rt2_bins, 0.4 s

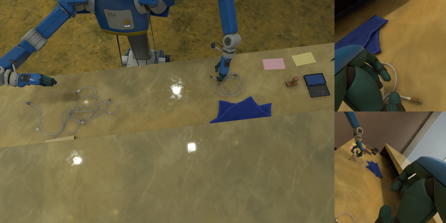R 609 -221 297, -14 46 -88, 7 89 45, 17, tips 17 24 107, 17 70 108, 6 43 74. L 366 583 55, -7 -27 -96, -97 -19 13, 13, tips 17 -27 107, 18 -67 108, 6 -44 74. Base. Camera 1065 407 1226, -36 -7 -93, -9 100 -5

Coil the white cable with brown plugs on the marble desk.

0 128 128 128 128 128 128 210 128 128 128 128 128 128 128 128 128 126 127 124 158 117 79 221 128 128 128 128 128 128 128 128 128 128 128 128
